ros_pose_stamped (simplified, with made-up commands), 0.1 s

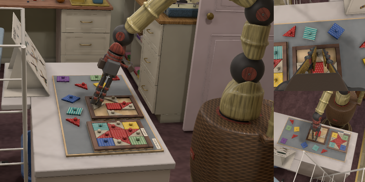R 593 -100 49, 32 3 -95, 8 -100 0, 22. Camera 698 1558 795, -15 -91 -39, -99 12 8
pose: {position: {x: 0.5931, y: -0.0998, z: 0.0486}, orientation: {x: -0.985, y: -0.041, z: -0.165, w: 0.006}}
gripper: {position: 0.0216}

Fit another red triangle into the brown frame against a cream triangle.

pose: {position: {x: 0.5931, y: -0.0998, z: 0.0485}, orientation: {x: -0.985, y: -0.041, z: -0.165, w: 0.006}}
